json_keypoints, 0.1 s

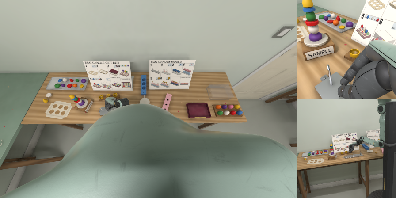R 483 271 882, -17 54 -82, 95 30 0, 0, tips 20 45 149, 22 66 151, 8 53 85, -14 49 76. Base. Camera 90 -14 1714, 43 -10 -90, -23 -97 0
{"arm": {"points": [503.9, 206.6, 980.6, 473.6, 268.4, 881.7, 492.7, 274.5, 881.7], "thumb": [19.5, 44.8, 148.7], "index": [22.2, 65.6, 150.7], "middle": [7.9, 52.5, 85.4], "ring": [-13.6, 48.8, 76.3]}, "base": [0.0, 0.0, 0.000]}

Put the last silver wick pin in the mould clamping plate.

{"arm": {"points": [503.8, 206.6, 985.4, 473.6, 268.5, 886.7, 492.8, 274.5, 886.6], "thumb": [19.5, 43.9, 148.7], "index": [22.2, 67.6, 150.7], "middle": [7.9, 52.5, 85.3], "ring": [-13.7, 48.9, 76.9]}, "base": [0.0, 0.0, 0.001]}
